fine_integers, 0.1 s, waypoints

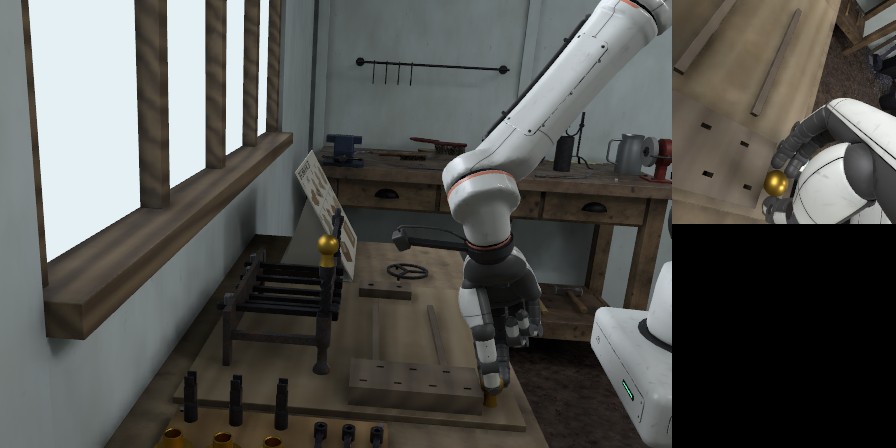R 358 69 55, -20 34 -92, -17 -94 -31, 35, tips 21 38 177, 33 95 178, 8 95 178, -14 57 94, -30 55 84. Base. Camera 476 891 481, 15 -96 -26, -98 -16 5
35849,6879,5510,-27834,1923,3191,3526,2136,3843,17667,3345,9513,17808,846,9485,17823,-1397,5719,9388,-2998,5496,8431,0,0,0

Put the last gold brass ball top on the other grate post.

35964,6865,5048,-27841,1937,3144,3538,2164,3884,17670,3341,9508,17805,843,9489,17819,-1408,5725,9411,-2957,5498,8427,76,-25,-1
